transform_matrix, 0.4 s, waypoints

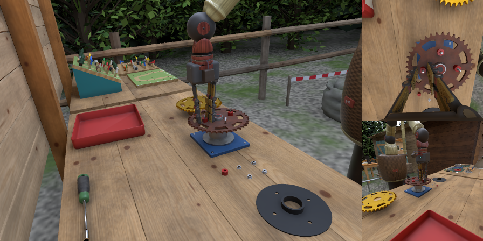R 728 140 112, 0 0 -100, -89 -45 0, 28. Base. Camera 711 878 435, 12 -90 -41, -99 -9 -8
matrix: 0.452 -0.892 0.004 0.728 -0.892 -0.452 0.002 0.140 0.000 -0.004 -1.000 0.112; gripper: 0.028
base: 0.000 0.000 0.000

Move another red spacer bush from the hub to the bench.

matrix: 0.451 -0.892 0.004 0.728 -0.892 -0.451 0.002 0.141 0.000 -0.004 -1.000 0.112; gripper: 0.012
